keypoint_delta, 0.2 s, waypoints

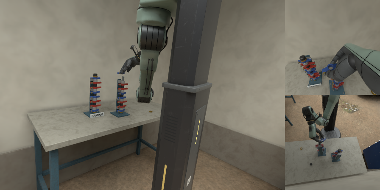R -153 103 1258, -57 80 -18, -30 0 95, 14, tips 21 32 149, 21 76 150, 9 54 76, -14 52 68. Base. Camera 1205, 2 21 98, 100 -9 0

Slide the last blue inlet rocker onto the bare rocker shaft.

R512500516494504531507503506t502518495i503482494m500500500r500499500 B500500500
